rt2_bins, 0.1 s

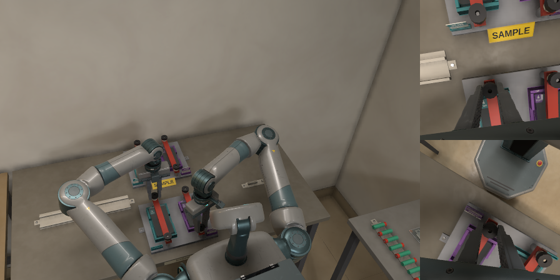R 352 -18 74, 0 0 -100, -30 95 0, 29. L 577 100 75, 0 0 -100, -9 -100 0, 29. Base. Camera -544 415 1379, 68 -34 -65, -41 -91 5

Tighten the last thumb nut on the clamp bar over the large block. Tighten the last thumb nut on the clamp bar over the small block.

0 128 129 128 128 128 86 255 128 128 128 128 128 84 255 128 128 128
